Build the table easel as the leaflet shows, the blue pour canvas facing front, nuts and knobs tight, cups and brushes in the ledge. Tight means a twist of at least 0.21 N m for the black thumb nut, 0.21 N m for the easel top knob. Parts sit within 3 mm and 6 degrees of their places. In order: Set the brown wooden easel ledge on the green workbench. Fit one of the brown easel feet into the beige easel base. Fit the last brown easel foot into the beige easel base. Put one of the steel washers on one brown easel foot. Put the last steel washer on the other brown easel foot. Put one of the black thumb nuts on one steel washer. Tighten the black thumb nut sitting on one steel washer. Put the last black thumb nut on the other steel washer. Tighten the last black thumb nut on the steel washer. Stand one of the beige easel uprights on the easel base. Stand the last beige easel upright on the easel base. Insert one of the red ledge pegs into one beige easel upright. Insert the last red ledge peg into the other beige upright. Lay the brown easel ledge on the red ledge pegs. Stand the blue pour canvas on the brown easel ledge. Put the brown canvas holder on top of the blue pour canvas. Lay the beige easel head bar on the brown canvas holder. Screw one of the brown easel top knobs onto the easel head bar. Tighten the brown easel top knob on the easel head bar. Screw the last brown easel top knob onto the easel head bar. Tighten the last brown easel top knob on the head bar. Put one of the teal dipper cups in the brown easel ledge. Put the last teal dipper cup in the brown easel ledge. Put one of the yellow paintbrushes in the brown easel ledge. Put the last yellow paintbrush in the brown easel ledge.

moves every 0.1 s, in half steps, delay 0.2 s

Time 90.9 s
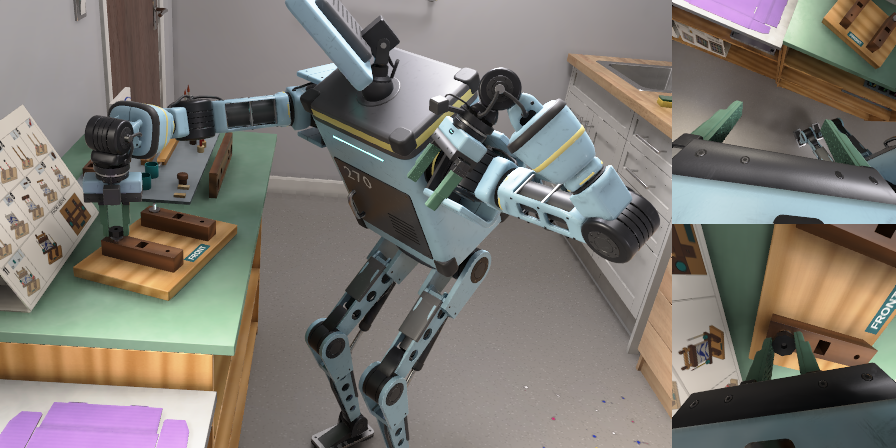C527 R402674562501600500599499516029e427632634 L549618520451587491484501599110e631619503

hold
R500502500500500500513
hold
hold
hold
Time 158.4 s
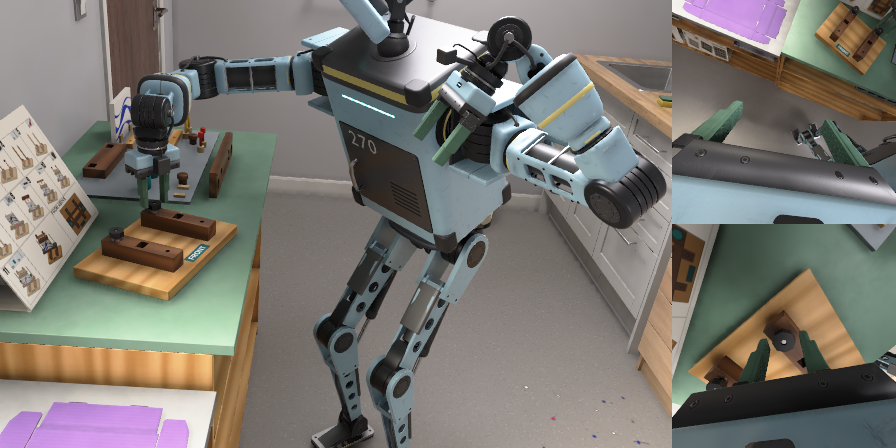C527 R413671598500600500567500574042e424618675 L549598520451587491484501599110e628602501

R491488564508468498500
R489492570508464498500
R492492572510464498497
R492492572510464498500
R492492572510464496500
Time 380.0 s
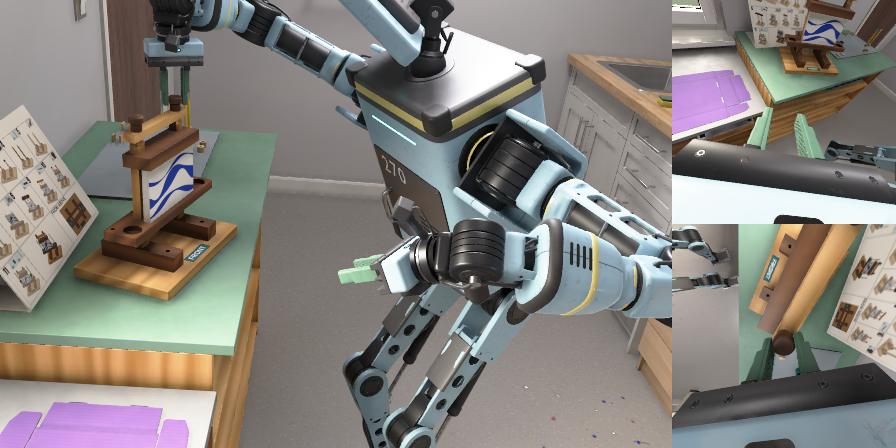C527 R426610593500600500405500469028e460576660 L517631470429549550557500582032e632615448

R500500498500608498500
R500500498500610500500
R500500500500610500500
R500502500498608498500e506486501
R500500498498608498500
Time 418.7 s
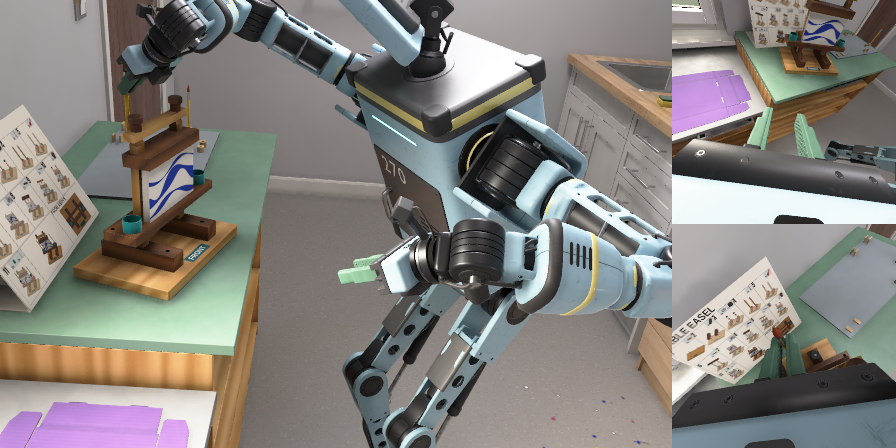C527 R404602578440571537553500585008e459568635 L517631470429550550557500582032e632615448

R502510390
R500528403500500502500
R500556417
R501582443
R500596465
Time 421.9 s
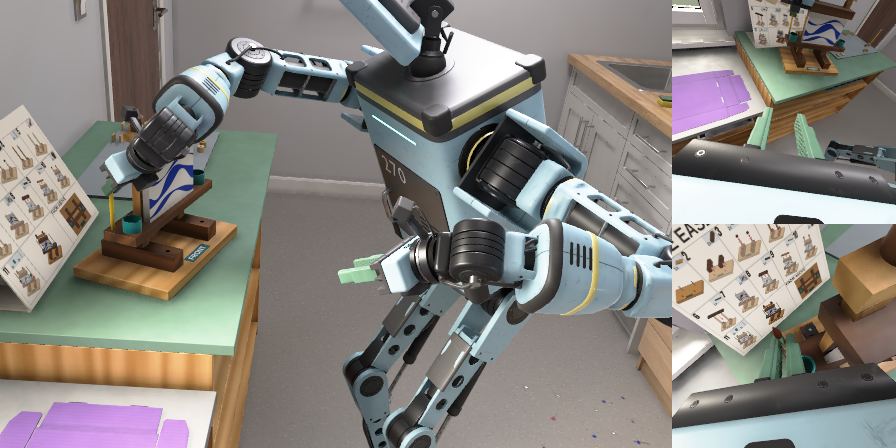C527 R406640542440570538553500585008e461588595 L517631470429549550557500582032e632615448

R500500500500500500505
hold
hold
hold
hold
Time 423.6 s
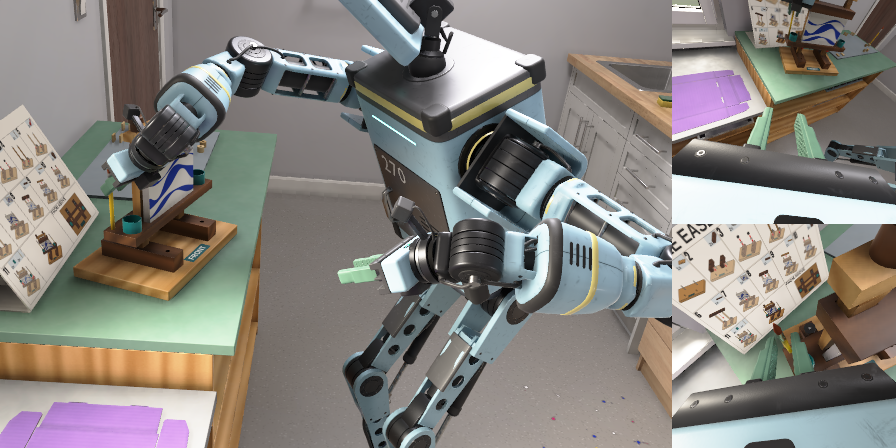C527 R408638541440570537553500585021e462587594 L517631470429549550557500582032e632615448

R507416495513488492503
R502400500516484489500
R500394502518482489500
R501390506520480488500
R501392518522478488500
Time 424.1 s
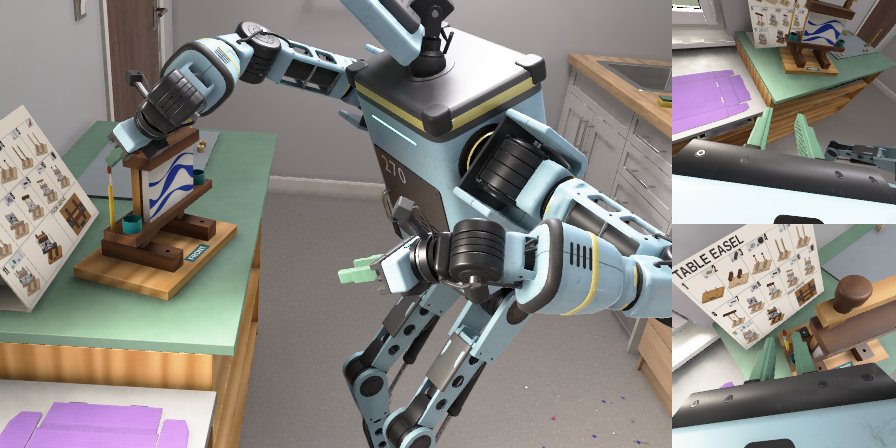C527 R411619538440570539546491588024e466578592 L517631470429549550557500582032e632615448

R499406545524478488500
R499428569526478486500e500446561
R497458592524478486500e494442588
R497478606522480486500e490450607
R500494611520482487500e486468612
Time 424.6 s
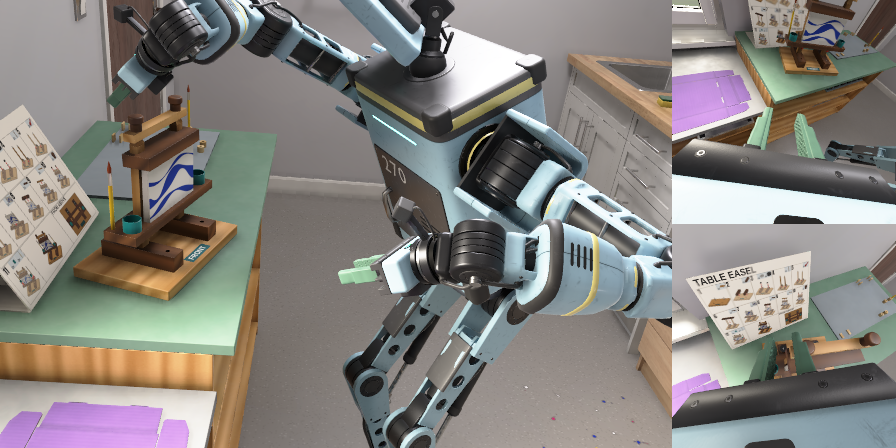C527 R411594547439568542525467591024e469565597 L518631470429549550557500582032e632615448

R501498613520482487500
R498504612520484486500
R498500612520484487500
R498500612520482487500
R500500611520482487500
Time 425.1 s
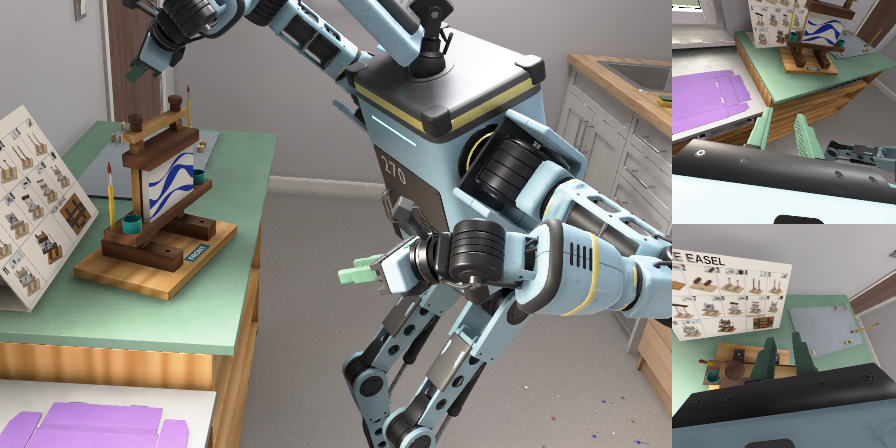C527 R410591576439566544504448585024e466556627 L517631470429549550557500582032e632615448

R500500609520484487500
R498500612520484487500
R498500610520482488500
R498500610520482488500
R498500610520482487500e518548592
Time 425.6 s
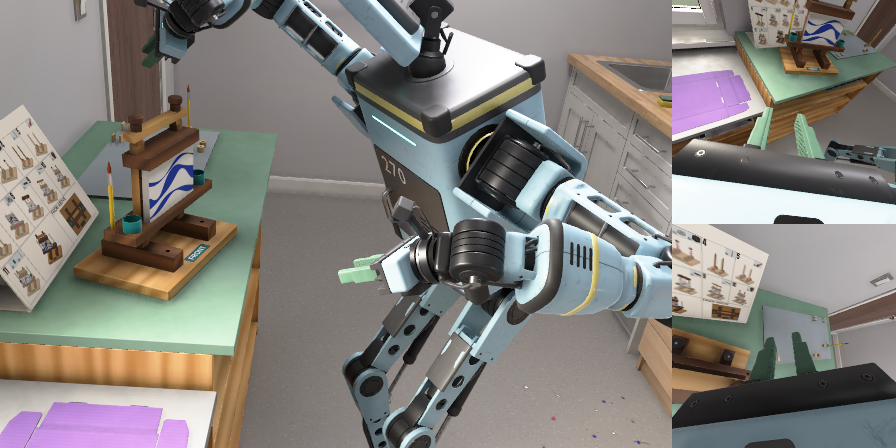C527 R409590606439565546484433573024e468558655 L517631470429549550557500582032e632615448

R498500610520484487500e517560588
R498502610520484487500e520568586
R498500612520482488500e523572577
R498500612520482488500e528574572
R498500612520484487500e531570562
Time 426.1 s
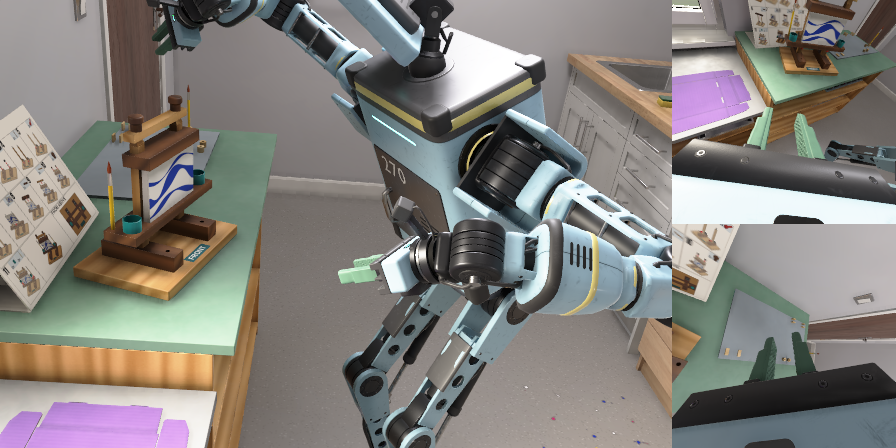C527 R408590636438563548466424555024e474571679 L517631470429549550557500582032e632615448

R498500612522484486500e533564553
R498498612522484486500e537560549
R500498611520484487500e538554542
R500500611520484485500
R498500610522484484500
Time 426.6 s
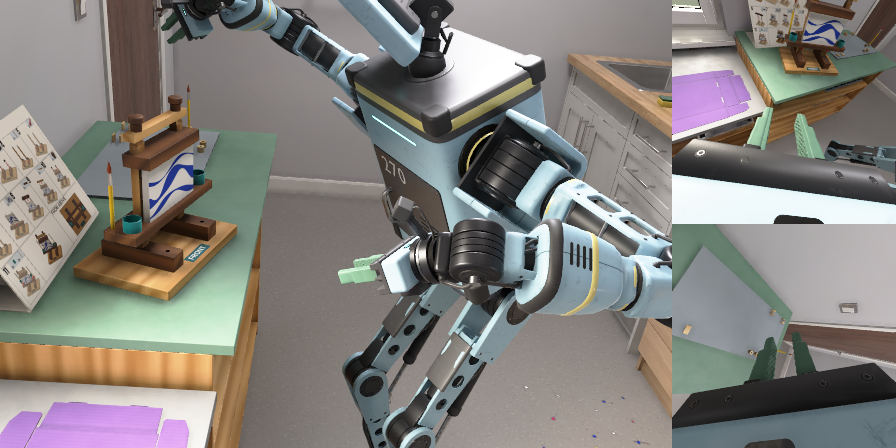C527 R407589666438560550449420533024e482590696 L517631470429549550557500582032e632615448

R498498610522484486500
R498500612522484486500
R498500612520484487500
R498500610520484487500
R500498609520484487500
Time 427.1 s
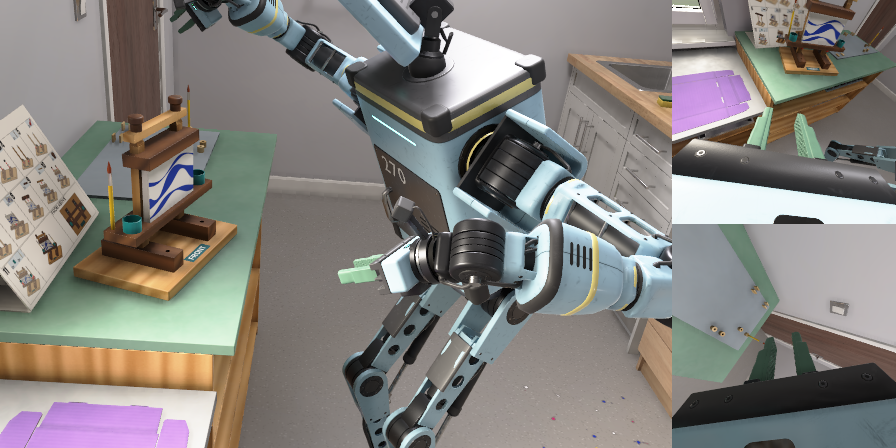C527 R406589696439559552436424510024e493600704 L517631470429549550557500582032e632615448

R500498609522484486500
R498500610522484486500
R498500610522486486500
R498500610520486487500
R498502610522484484500
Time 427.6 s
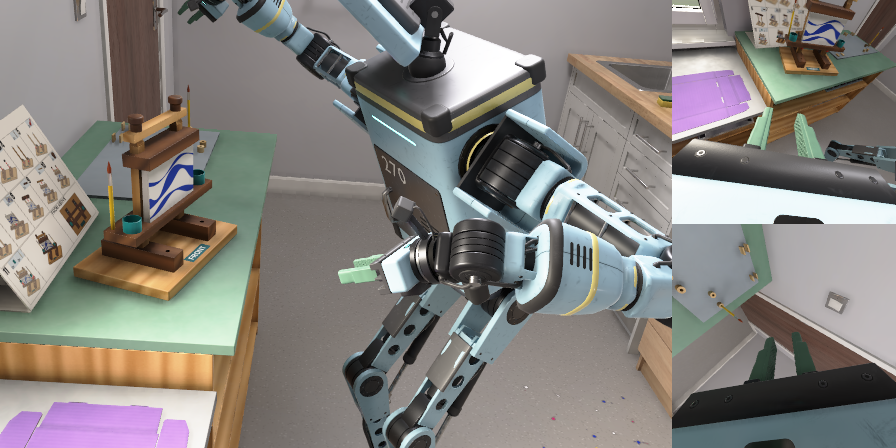C527 R405589726438557554427434486024e499606708 L517631470429549550557500582032e632615448

R500510608522482484500
R499534593524480484500
R499560577527480481500
R498584549527482481500
R498600523523484482500
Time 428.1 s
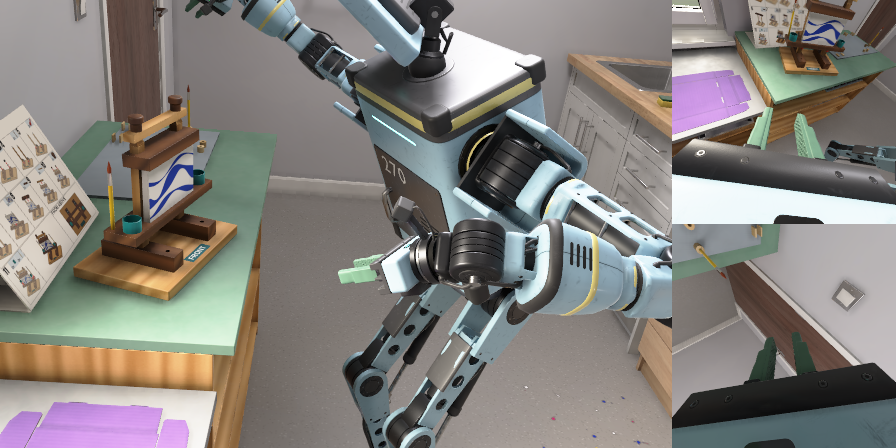C527 R404592755438555556422450462024e501606709 L517631470429549550557500582032e632615448

R499608506522486484500
R500610500520486485500e536526508
R502612500520484485500e532526507
R500610498520484485500e521518505
R502610500519486483500
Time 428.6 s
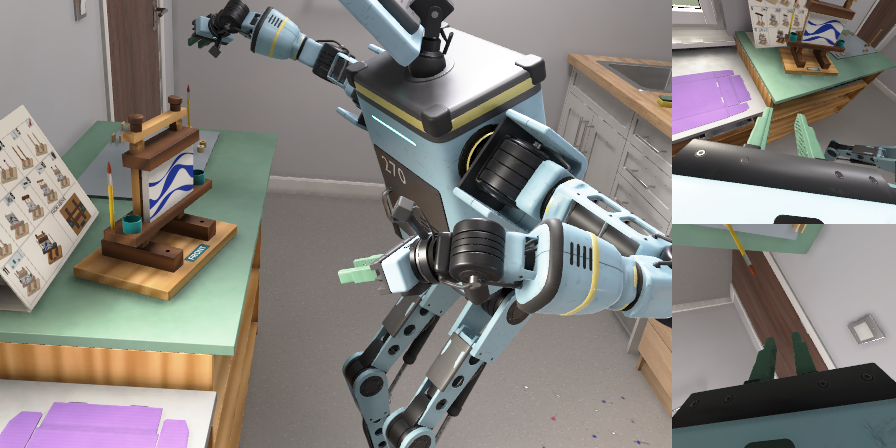C527 R403618762438552559423474442024e510612712 L518631470429549550557500582032e632615448

R500604498518486485500
R498594502516488487500
R495576505512492490500e487504496
R491552510
R488530512502498498500
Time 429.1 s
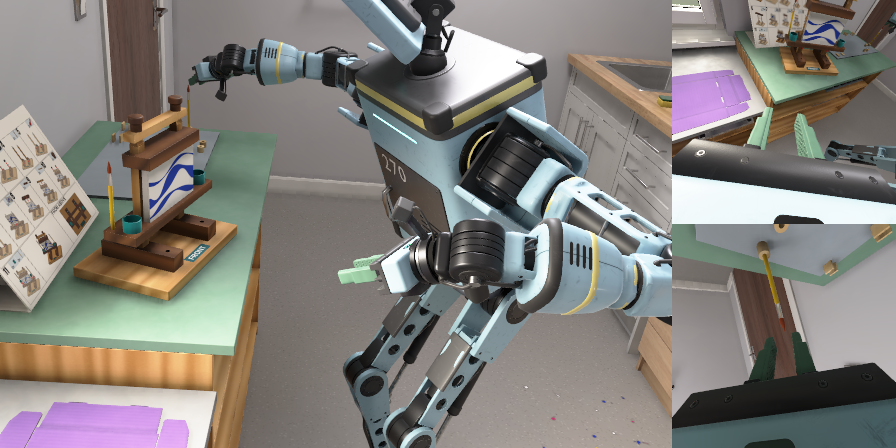C527 R403646762437549560429495430024e513613713 L517631470429549550557500582032e632614448

R491514508
hold
hold
hold
R496508501e496512499 Le496512499
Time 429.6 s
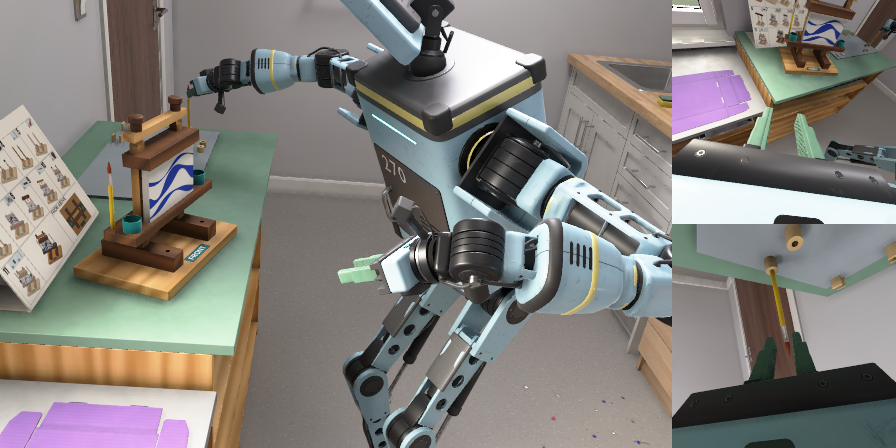C527 R401655764437549560430500428024e509613711 L517631470429549550557500582032e632614448

R493516505
R489520510
R486518513
R486524514e470482489
R488522514e466480490
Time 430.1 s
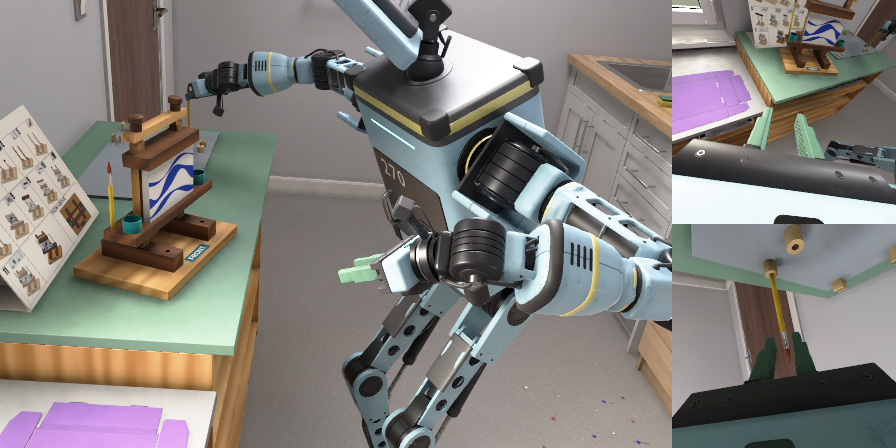C527 R399658766437549560430499428024e507614711 L518631470429549550557500582032e632616448

R490518512
R491516510
hold
hold
hold
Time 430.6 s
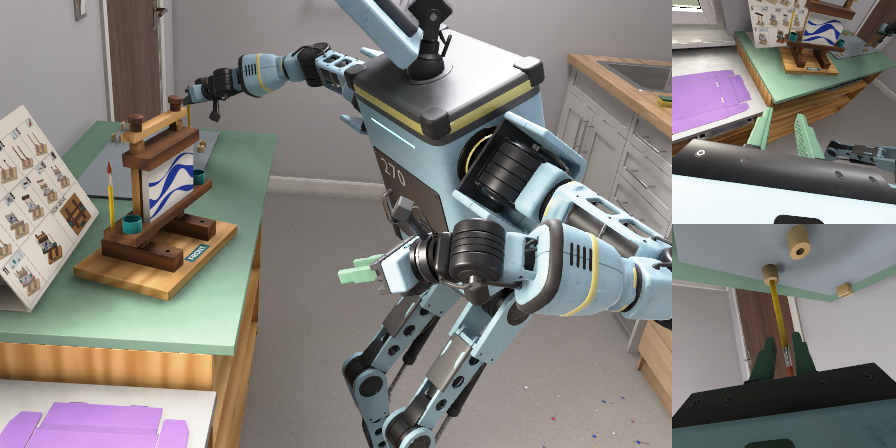C527 R396663769437549560430499428024e499611708 L517631470429549550557500582032e632616448

R500500500500500500495
hold
hold
R500500500500500500495
hold
R500500500500500500496
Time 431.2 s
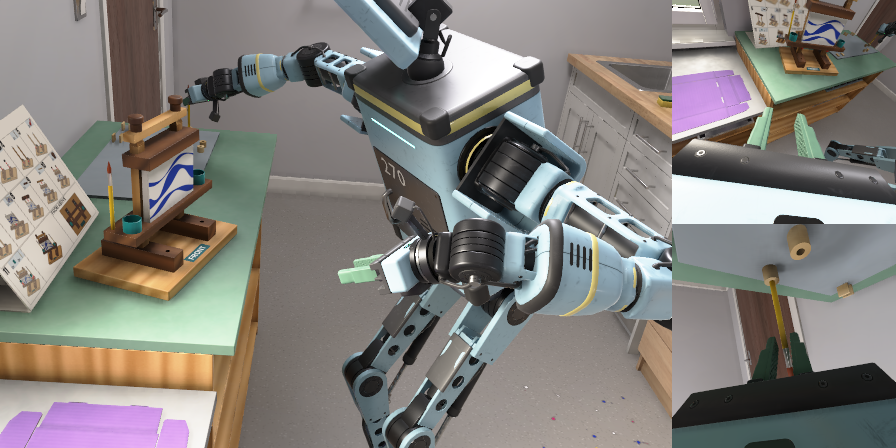C527 R396663769437549560431499428019e498611707 L517631470429549550557500582032e632616448

hold
R500500500500500500497
hold
hold
hold
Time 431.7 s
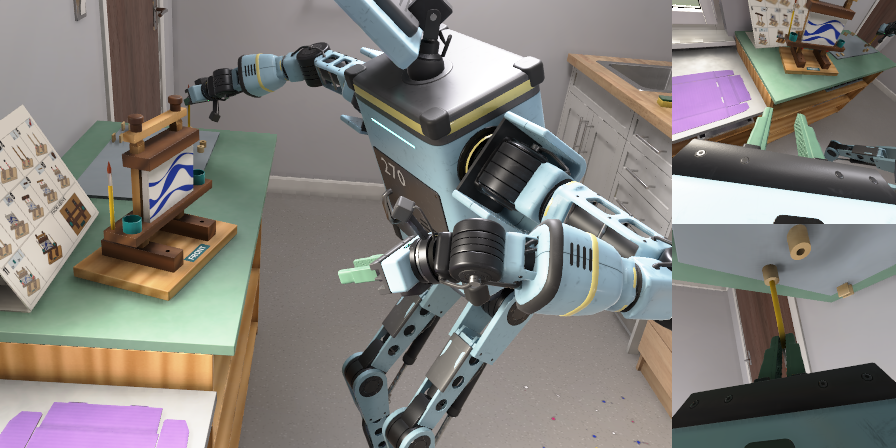C527 R396663769437549560430499428008e498611707 L517631470429549550557500582032e632616448

hold
R500488500
R500474500
R502460498
R503456491500498498500
R503464467500492498500
R504474439497484496500
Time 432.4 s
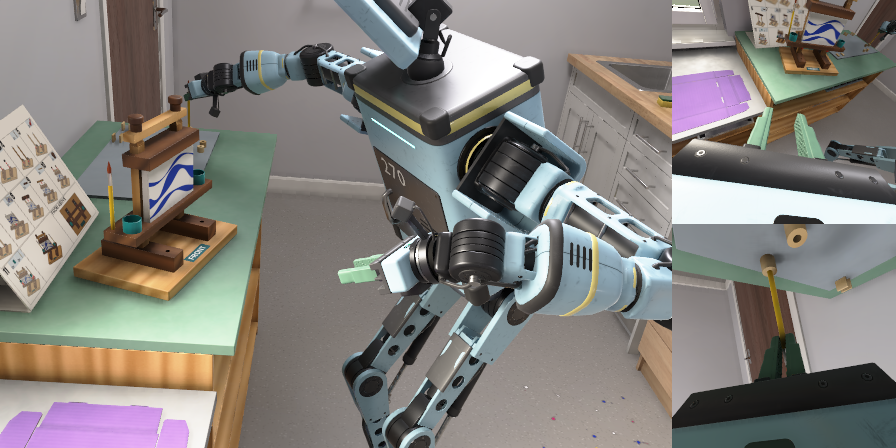C527 R396658768437549560431499428008e501611709 L517631470429549550557500582032e632616448

R508478414497476494500
R509482397497470492500e555510515
R510484391497470492500e551508512
R510484389497470494500e542504509
R510484389497470492500e534502507
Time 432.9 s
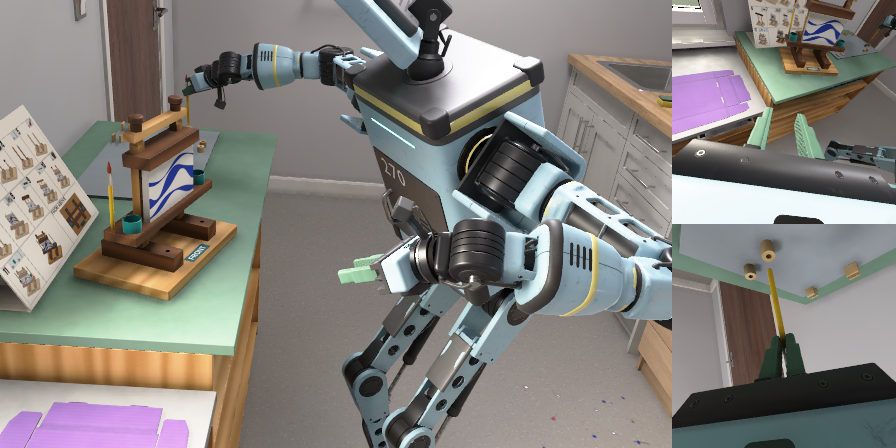C527 R398651751431553548443501418008e513612713 L517631470429549550557500582032e632616448

R511486387497470492500e527502506
R512486389497470492500e521500505
R511486387497468492500e515498504
R512486389497468494500e511496502 Le502496500
R511484387497468496500e508498501
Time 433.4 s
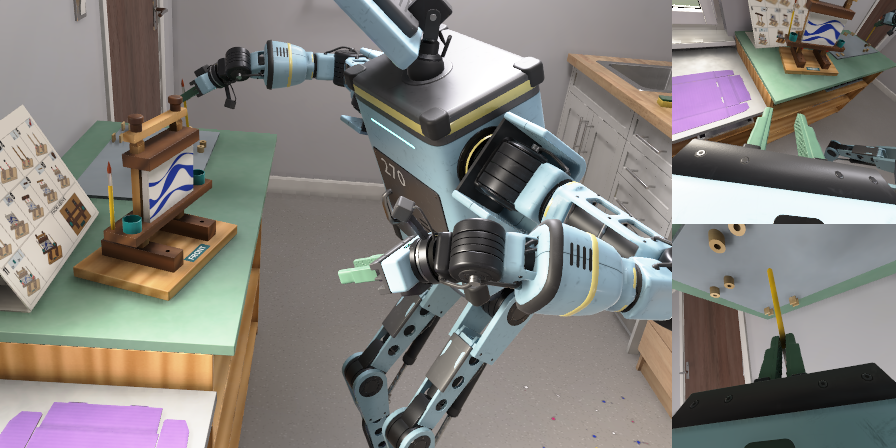C527 R402646721424559527468502405008e522613714 L517631470429549550557500582032e632616448

R512484389496470499500e504500499
R511482387496470501500e500498500
R514486388498468500500e498500500
R513482386498468500500
R514482388498468500500
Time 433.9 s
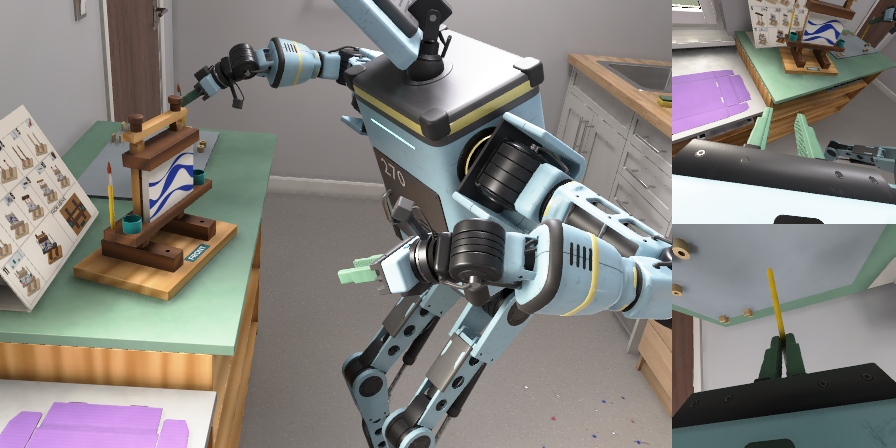C527 R406642692421561504495501400008e524613715 L517631470429550550557500582032e632615448

R516484388498468500500e479496497
R516482390498468500500e475500496
R518480390496470501500e471496495 Le498508500
R522482389496470503500e471494495
R524484390497470505500e471496495
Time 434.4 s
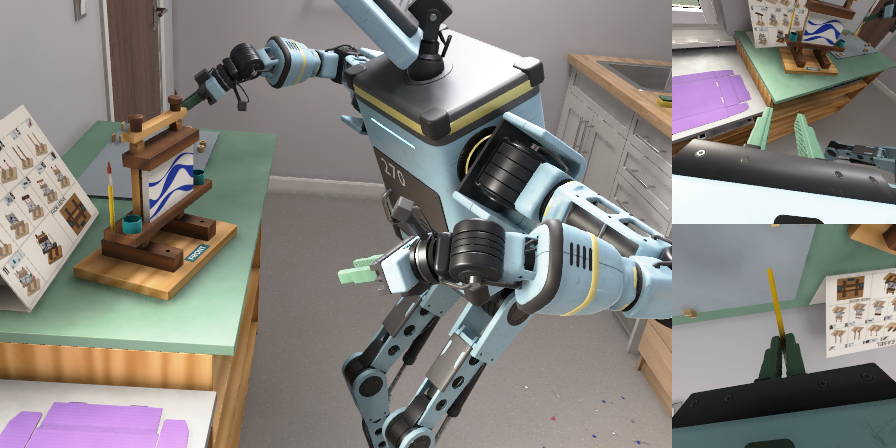C527 R411637662423561480525500403008e519612714 L517631470429550550557500582032e632615448

R527480392497470509500e470494493
R529480392497470509500e466492491
R533482393497470507500e462492490
R533482395497470507500e460492489
R529484406497472507500
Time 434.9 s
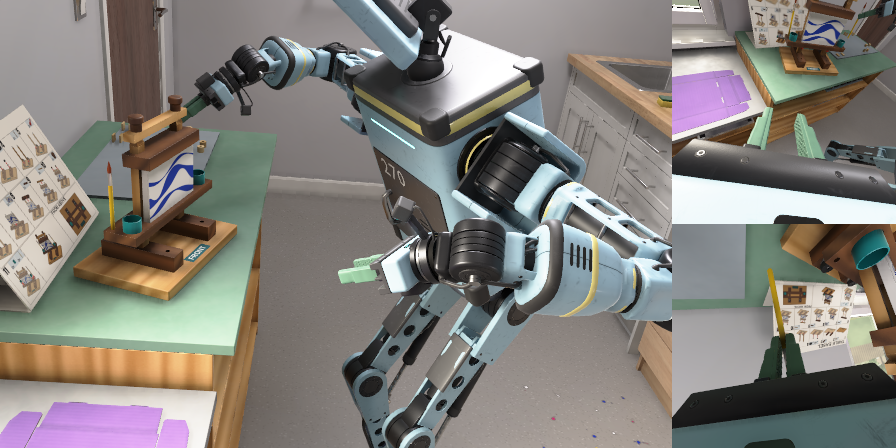C527 R419632633429556458550499413008e511610712 L517631470429550550557500582032e632616448

R525492419497476507500
R516508451497486505500
R507520481
R502516498500498500500
hold
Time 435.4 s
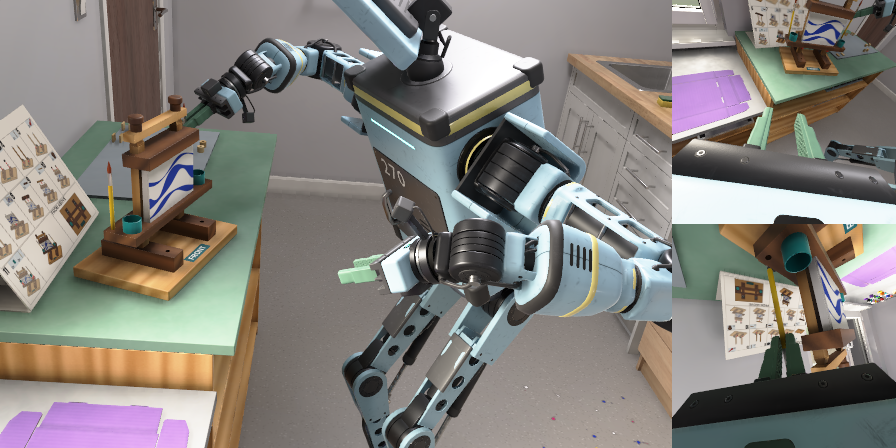C527 R426630610437551442568500426008e501608709 L517631470429549550557500582032e632616448

hold
hold
R498502502
R499506504498500502500
R501508504
R503506504498500502500
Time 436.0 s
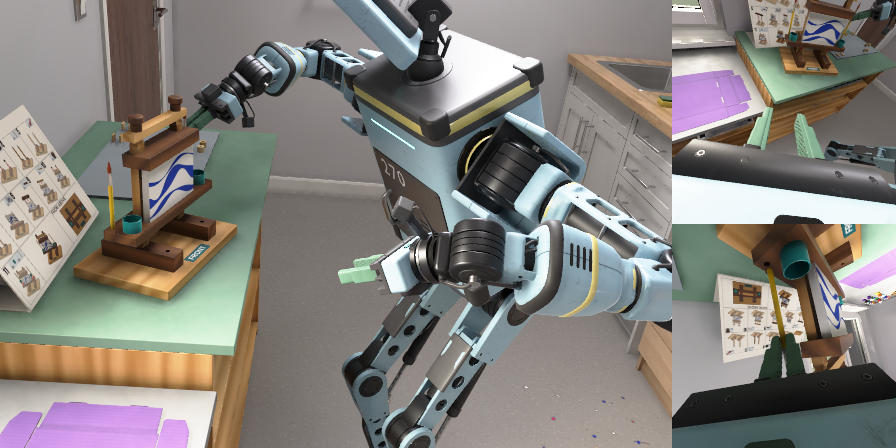C527 R426632610437551441568500427008e501608709 L517631470429549550557500582032e632616448

R500504502
hold
hold
hold
R502504500
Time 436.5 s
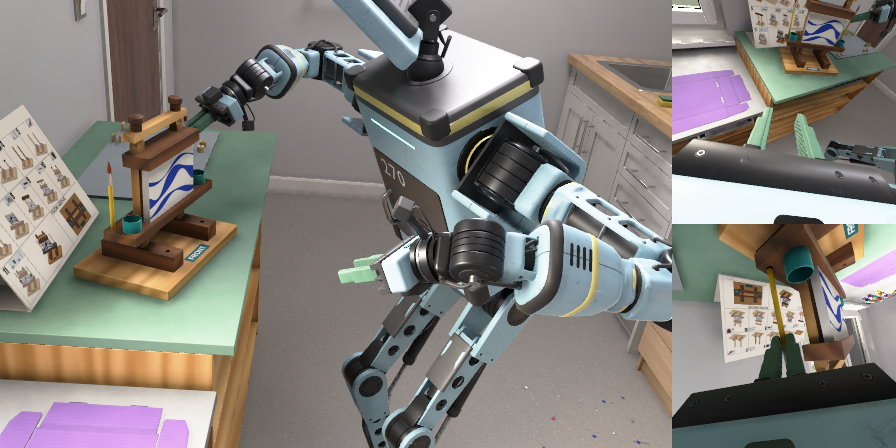C527 R426634611436550441568501427008e502608709 L517631470429549550557500582032e632616448

R502508500
R502510498
R502510498
R502512498
R502514500
R500512500
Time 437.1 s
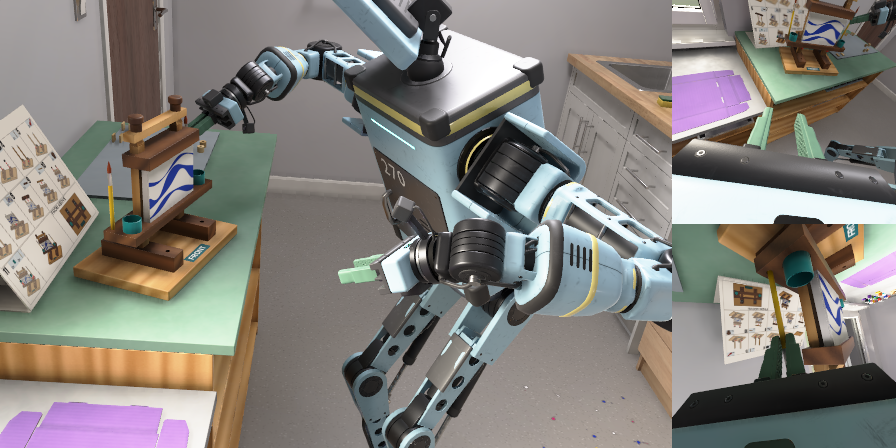C527 R427635610436549441568501427008e502608709 L517631470429549550557500582032e632616448

R500510500
R500506500
hold
hold
R500502500500502500505
